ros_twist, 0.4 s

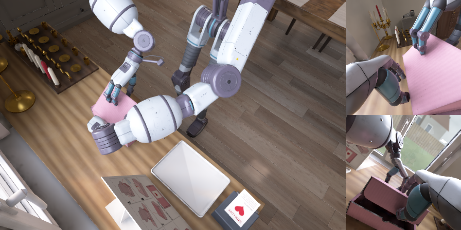R 615 16 897, 26 0 -97, 97 2 26, 56, tips 21 19 154, 30 95 154, 6 96 155. L 736 62 811, -31 -5 -95, -17 99 0, 45, tips 21 -25 153, 30 -90 155, 6 -91 154. Camera 956 563 1720, -44 -34 -83, -68 73 6

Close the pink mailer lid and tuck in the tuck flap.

right_twist: {linear: {x: 0.019, y: 0.001, z: -0.012}, angular: {x: 0.00, y: 0.08, z: 0.00}}
right_gripper: {position: 0.054}
right_thumb: {thumb_x: 0.001, thumb_y: 0.001, thumb_z: -0.003}
right_index: {index_x: 0.000, index_y: 0.000, index_z: 0.000}
right_middle: {middle_x: 0.000, middle_y: 0.000, middle_z: 0.000}
left_twist: {linear: {x: 0.000, y: 0.000, z: 0.000}, angular: {x: 0.00, y: 0.00, z: 0.00}}
left_gripper: {position: 0.045}
left_thumb: {thumb_x: 0.000, thumb_y: 0.002, thumb_z: 0.002}
left_index: {index_x: 0.000, index_y: 0.000, index_z: 0.000}
left_middle: {middle_x: 0.000, middle_y: 0.000, middle_z: 0.000}
